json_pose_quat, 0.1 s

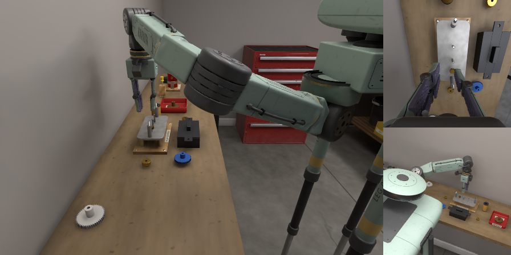R 719 -143 141, 0 -1 -100, -100 0 0, 30. Base. Camera 570 534 406, 0 -89 -46, -100 0 1
{"arm": {"position": [0.719, -0.143, 0.141], "rotation": [0.002, 0.707, -0.707, 0.002], "gripper": 0.030}, "base": [0.000, 0.000, 0.000]}

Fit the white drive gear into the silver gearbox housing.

{"arm": {"position": [0.730, -0.092, 0.140], "rotation": [0.001, 0.707, -0.707, 0.000]}}
